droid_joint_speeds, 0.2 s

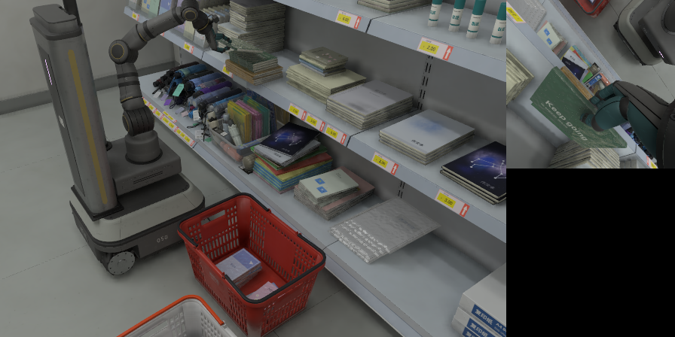R joints -87 36 -134 88 -129 -85 -37, 458 -45 766, 97 0 -26, -26 -2 -97, 5, tips 13 33 103, 17 50 105, 4 50 105. Torso joints 8. Base. Camera -511 -1551 1378, 48 67 -56, 81 -59 0

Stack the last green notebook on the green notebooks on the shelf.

[-0.24, 0.15, 0.05, 0.67, 0.39, 0.73, -0.34, 0.99, 0.000, 0.000, 0.000, 0.000, 0.000, 0.000, 0.000, 0.000, 0.000, -0.001, 0.000, 0.000, 0.00]
